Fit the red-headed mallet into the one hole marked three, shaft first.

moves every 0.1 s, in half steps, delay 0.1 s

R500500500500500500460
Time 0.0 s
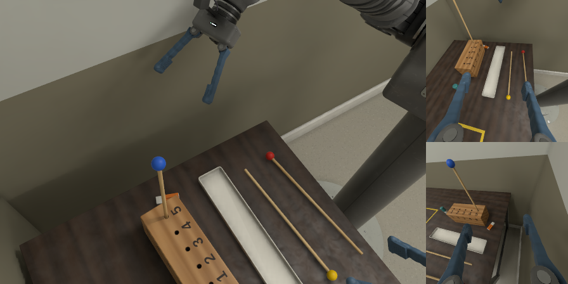C558 R494662385450557435420500561124e550571368 L584668292443566550577523559124e704626249

R492502496504498502460
R482506491509498505460
R465512483516494510500
R447518474523492515500
R430524469529490520500
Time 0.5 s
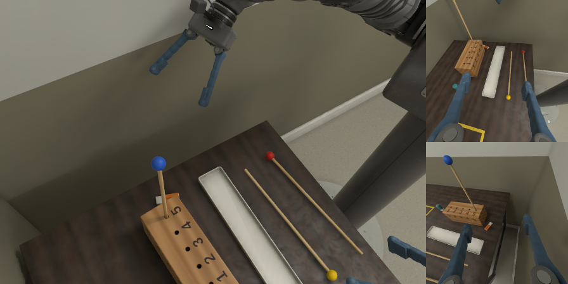C558 R491663383450559437419494559124e551573365 L584668292443566550577523559124e704626249

R418528464535490523500
R411532462537488526460
R406534462540488529460
R404534463538488530464e515602433
R402534464540486532500
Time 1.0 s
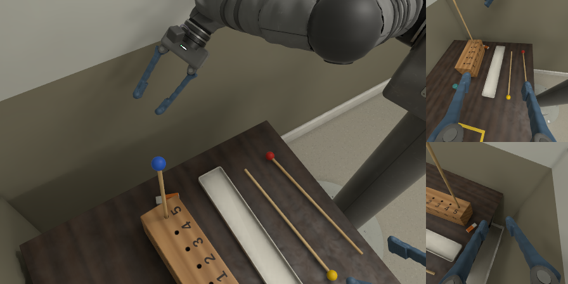C558 R474669376445564447418468547037e554586352 L584668292443566549577523559124e704626249

R403532468537486532500
R402534473538486533500
R403532477538486533500
R405532480537486535500
R408530483537488535500
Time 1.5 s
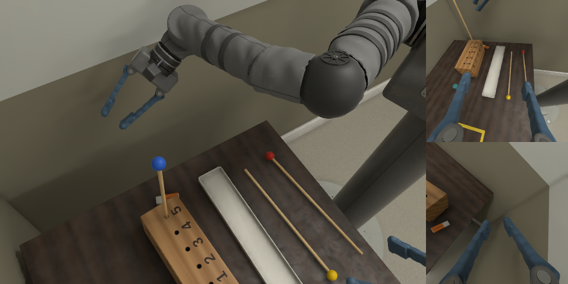C558 R455675370436564458424441526032e555607343 L584668292443566549577523559124e704626249

R413528484535488536500
R419526484535488536500
R424524487534486537500
R431524489535486539500
R439522489533486540500
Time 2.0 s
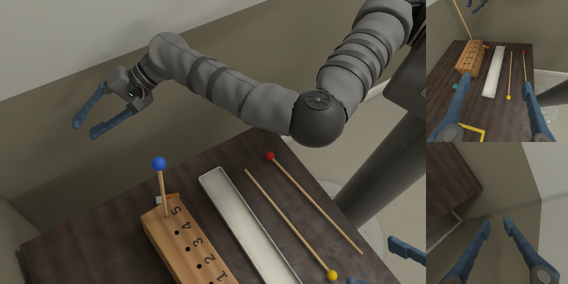C558 R438681367425556465439421503032e554627342 L584668292443566549577523559124e704626249

R446520488533486540500
R454518486530486540500
R463516487530484540500
R472514485529484541500
R480512483529482541500
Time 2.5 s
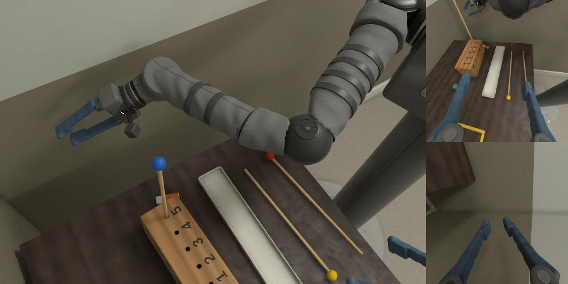C558 R428685364415542468463410479032e555646344 L584668292443566550577523559124e704626249

R489512481528480539500
R499510480528478539500
R508510478526476538500
R516508476525474539500
R526506475524474538500
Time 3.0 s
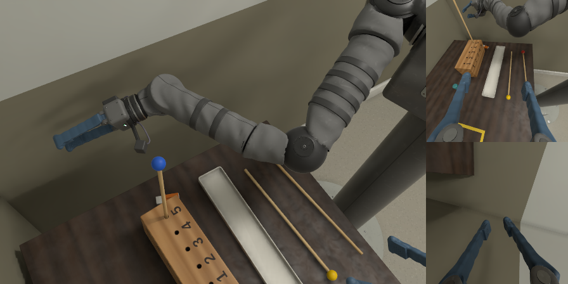C558 R427687360411526462492410458032e560665349 L584668292443566550577523559124e704626249

R535504473522472536500e530570533
R545502473522470536500e528564531
R552504472523468533500
R559502471523466533500
R568502472521464532500
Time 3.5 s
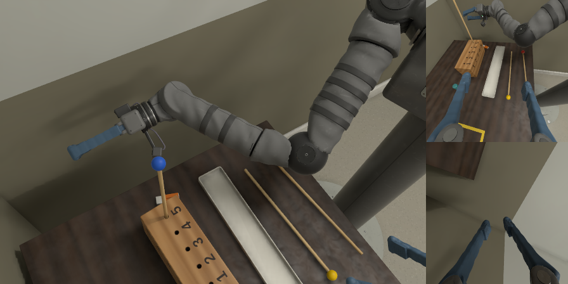C558 R435688355416512447522419446032e566679355 L584668292443565550577523559124e704626249

R574500470521464532500e530552533
R582500471520462530500e531548531
R589498470521462529500e531544531
R596500472520460527500e533544533
R602500472520460525500e532544536
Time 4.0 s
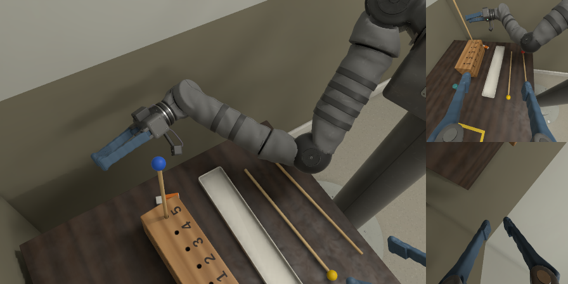C558 R451688349429505429552435444032e572689361 L584668292443565550577523559124e704626249

R606502474520458525500e532544538
R609502474519458523500e532544541
R611502478521456522500e531542544
R614502478519456520500e531542550
R617504481521456519500e529542554
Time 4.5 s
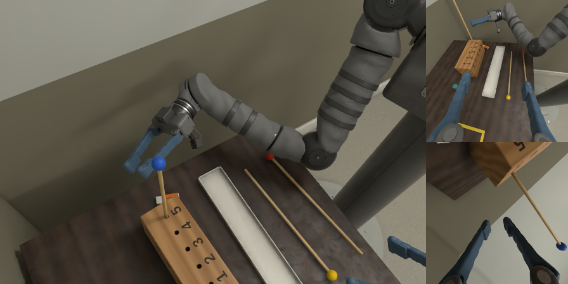C558 R472688344450506413575453453032e580697368 L584668292443565550577523559124e704626249

R618506482521456519500e529542559
R618506485520454517500e527542566
R616506486521454516500e523542575
R616508489521454516500e519540583
R616510489522454513500e516538588
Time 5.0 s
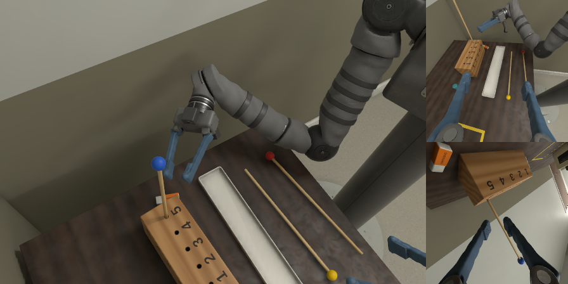C558 R496689341476515404591470473032e586706379 L584668292443565550577523559124e704626249

R616512492522454513500e513534591
R614514493523454512500e508530594
R613516495523454512500e504526596
R613518495525454511500e500520597
R612522498525456511500e497516593
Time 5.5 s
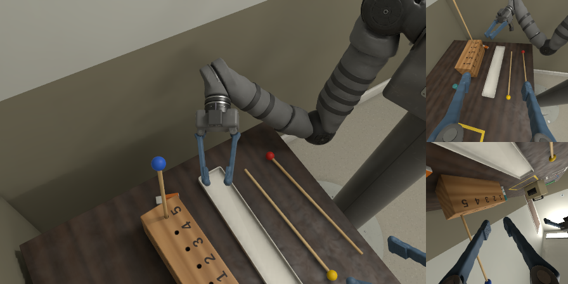C558 R519691340503529404598482498032e590712395 L584668292443565550577523559124e704626249

R611524499525456511500e495510590
R611528502526456512500e494506586
R611532502526458512500
R609538503529458513500
R608544504529460513500e482494588
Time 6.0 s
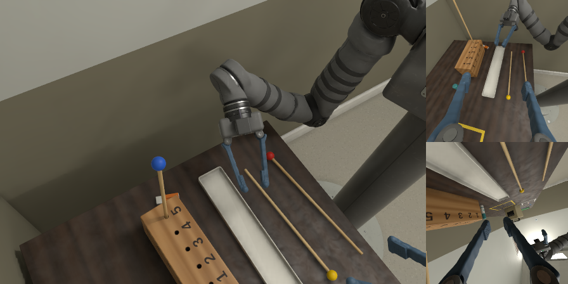C558 R541696340526546415596489524032e589715412 L584668292443565550577523559124e704626249

R604552507530462514500
R603558511530464517500
R600568513531464518500e491490565
R597574516531466521500e498492554
R593580518530470524500e499492555
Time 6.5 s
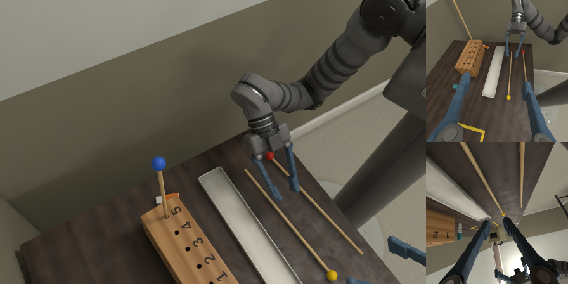C558 R562708341539566436589493546032e588714427 L584668292443566550577523559124e704626249

R593582521530472527500e511494548
R587576526527476527500e513494547
R578566528525480526500e512492542
R563552526521486522500
R548538520515490518500
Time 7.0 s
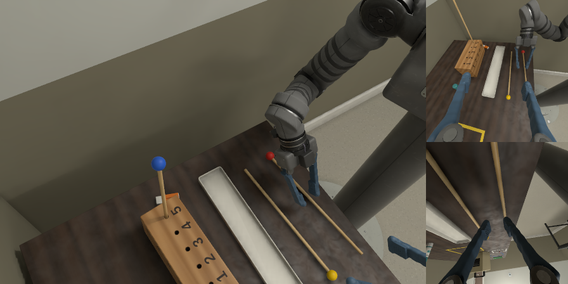C558 R579723346534583457580498560032e589713437 L584668292443566550577523559124e704626249

R531524516510494512500
hold
hold
hold
hold
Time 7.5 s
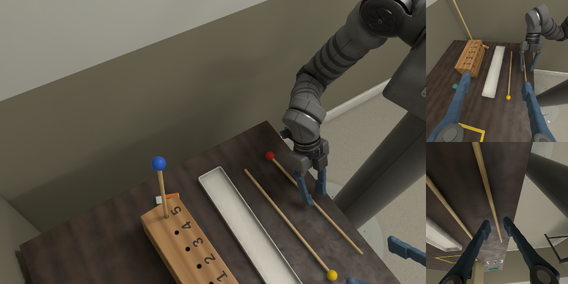C558 R584727349530588463578500562032e592712440 L584668292443566550577523559124e704626249

hold
R502504499
R502508499
R503510497
R500512497
R500512497
R500512497
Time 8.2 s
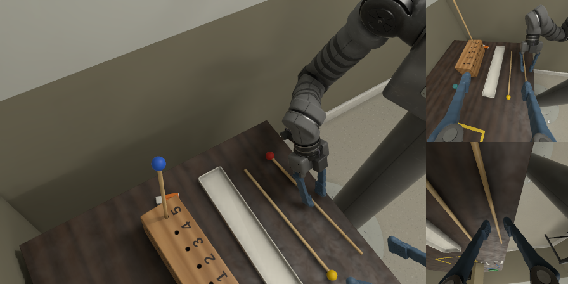C558 R585728348530588463578500562032e593713439 L584668292443566550577523559124e704626249

R502512499
R502512499
R500512500e523504494
R500514500
R500514500
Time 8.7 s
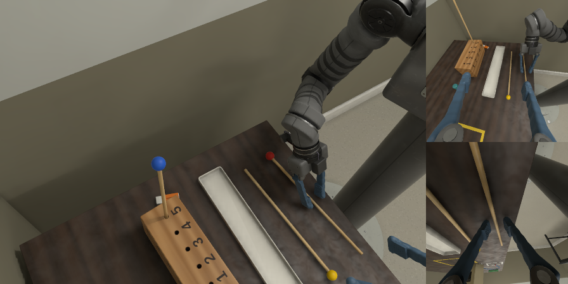C558 R585731348530588463578500562032e597713439 L584668292443566550577523559124e704626249

R500516500
R500500500
hold
hold
hold
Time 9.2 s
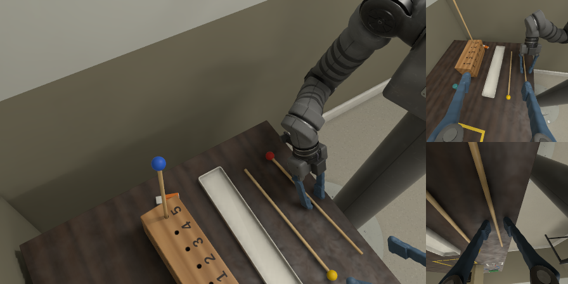C558 R585731348530588463578500562032e598713439 L584668292443566550577523559124e704626249

hold
hold
R500500500500500500490
R500500500500500500468
hold
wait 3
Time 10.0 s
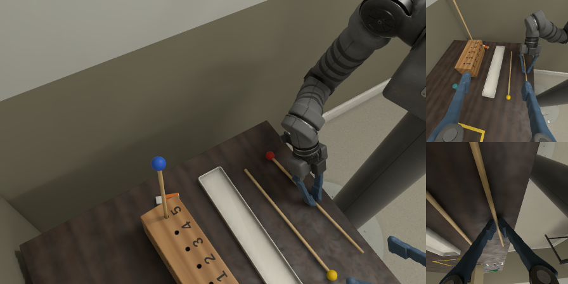C558 R585731348530588463578500562006e598713439 L584668292443566550577523559124e704626249

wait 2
R500492500
R498482501
R496466498
R491454495e428488500
R480436488e397480492
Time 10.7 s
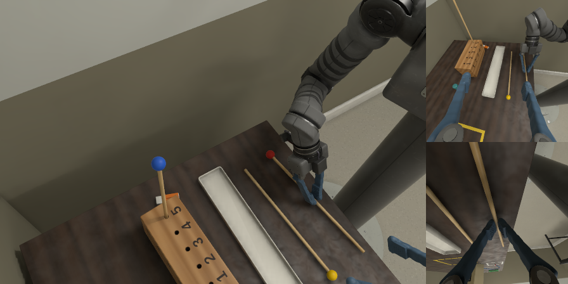C558 R585729348530588463578500562005e595713439 L584668292443566550577523559124e704626249

R469426484e375470484
R461428481e371464480
R458436481e388462478
R462452482
R470464486
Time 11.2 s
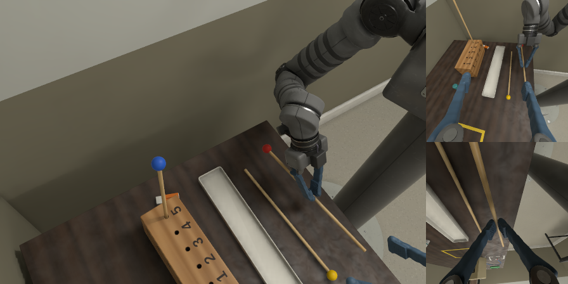C558 R579716345529588463578500562005e572707436 L584668292443566550577523559124e704626249

R481478490
hold
hold
hold
hold
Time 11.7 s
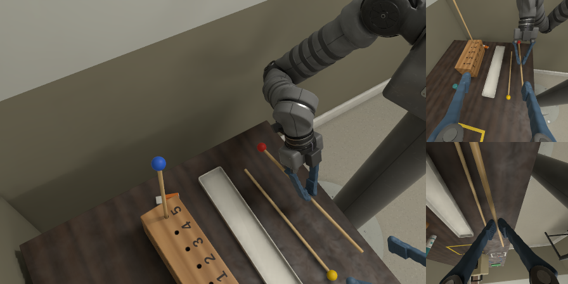C558 R575711343530588463578500562005e564704434 L584668292443566550577523559124e704626249

R496484498
R491464495501500502500
R481438490504496507500e409446475
R473418486506492513500e380420459
R467406483508486522500e359392443
R459404482512482529500e354366431
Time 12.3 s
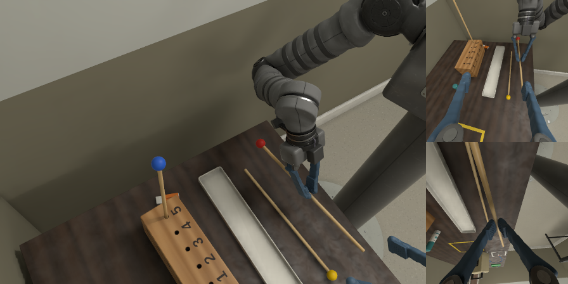C558 R573703342527589464577502564005e552697430 L584668292443566550577523559124e704626249

R455408480515480534500e363346429
R451414478515480537500e380338428
R448418478516480538500e402336433
R445422475516480538500e422338437
R443426475516480538500e440342441
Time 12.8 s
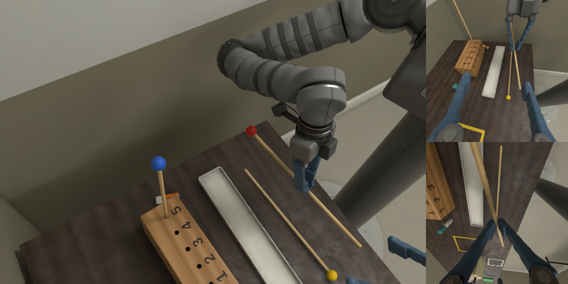C558 R564685337509597476566513574005e526668415 L584668292443566550578523559124e704626249

R440430472515478540500e457348445
R439434470515478540500e469356450
R438438469516478541500e482364453
R438444469516478541500e491374455
R436446467516478541500e498384460
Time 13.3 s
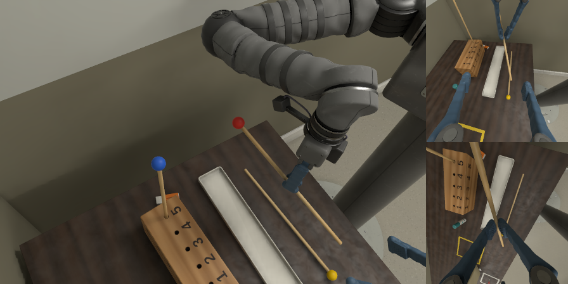C558 R553672331485598486550520585005e517638404 L584668292443566550578523559124e704626249

R435450468516478541500e503394463
R433454467516478541500e509404467
R433458467516478541500e512418467
R433462467515480540500e513430469
R433466467515478540500e514444470
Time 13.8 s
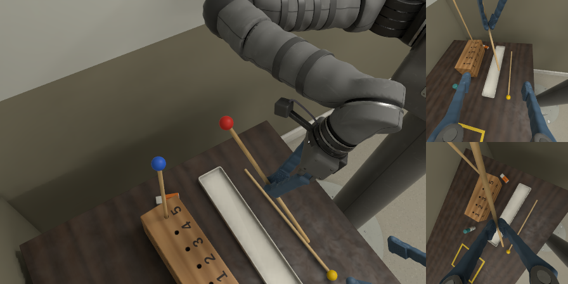C558 R540662325460591493530521593005e518617396 L584668292443566550577523559124e704626249

R433470467516478541500e514454473
R436474467516478541500e514464473
R436476467516478541500e512472474
R438480469516478541500e511480478
R439484470516478541500e509488482
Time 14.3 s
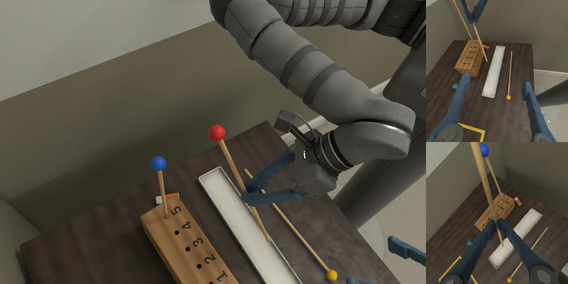C558 R527656318437578494510516598005e520608390 L584668292443566550577523559124e704626249

R439490470516478541500e506494485
R439494470516478541500e504500489
R434502471514478538500e499514493
R432508471513480534500
R431518474508486522500
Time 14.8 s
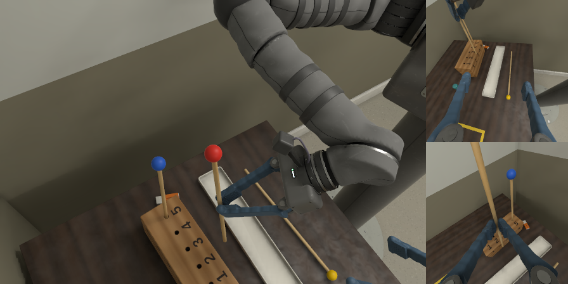C558 R514655312419558491492505600005e522606387 L584668292443566550577523559124e704626249

R435524478
R449524485
R464520491500498503500
R481514495
hold
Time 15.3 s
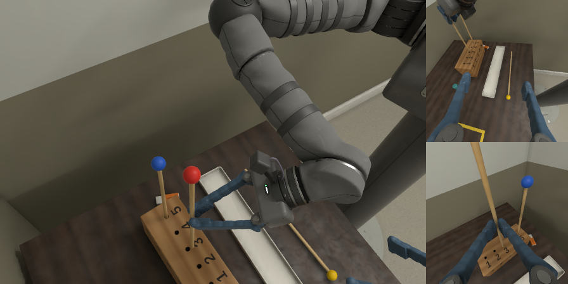C558 R502658307414550488486500599005e520615389 L584668292443566550577523559124e704626249

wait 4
R500500500
hold
hold
R500502500
R498504501
R498506501
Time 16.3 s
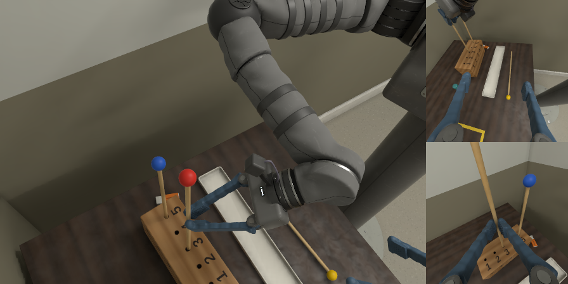C558 R501660307414550488486501599005e520616389 L584668292443566550577523559124e704626249

R498508501
R498508501
R500510500
R500512500
R500514500
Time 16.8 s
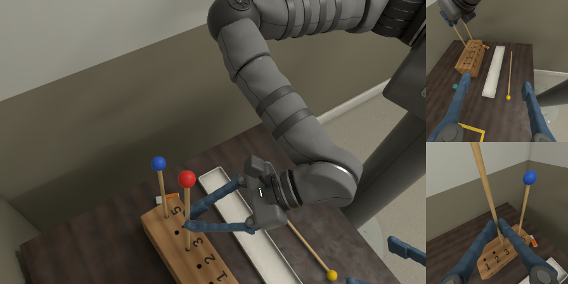C558 R501661307414550488486500599005e520617389 L584668292443566550577523559124e704626249

R500514500
R500516500
R500512500
hold
R500504500
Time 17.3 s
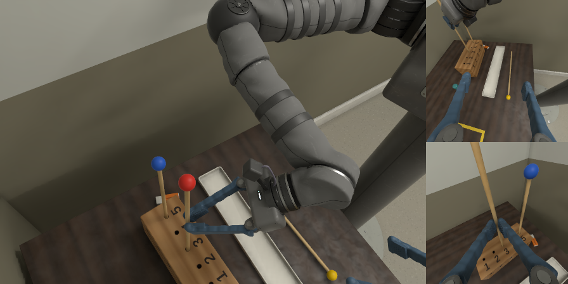C558 R501664307414550488486500599005e519619389 L584668292443566550577523559124e704626249

hold
hold
hold
R500514500
R500530500
R500550500
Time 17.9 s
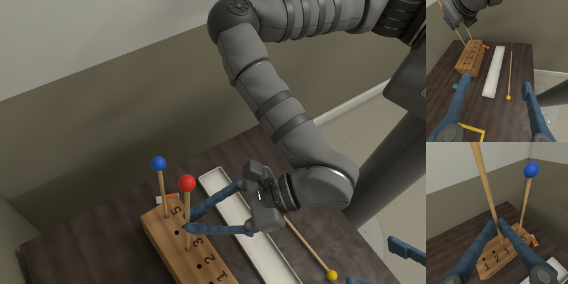C558 R501665307414550488486501599005e519619389 L584668292443566550577523559124e704626249

R500562500
R500570500
R500572500
R500566500
R502556499
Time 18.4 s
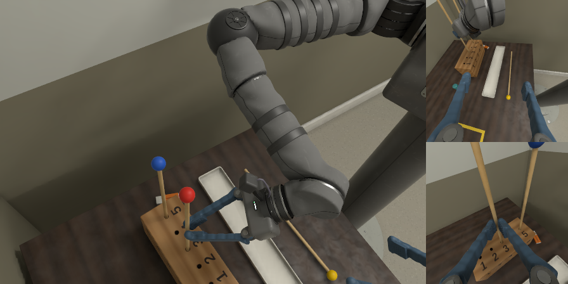C558 R501677307414550488486500599005e520625388 L584668292443566550577523559124e704626249

R500540500
R500528500
hold
hold
hold
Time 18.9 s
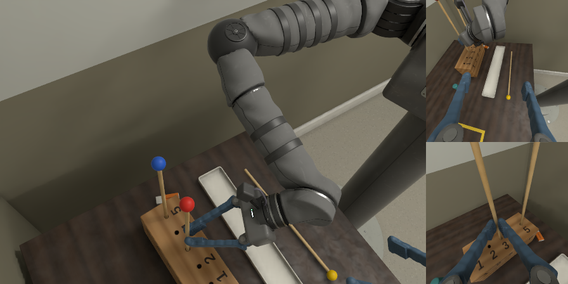C558 R501684307414549488486501599005e520630387 L584668292443566550577523559124e704626249

R500500500500500500500
hold
hold
hold
R500500500500500500539
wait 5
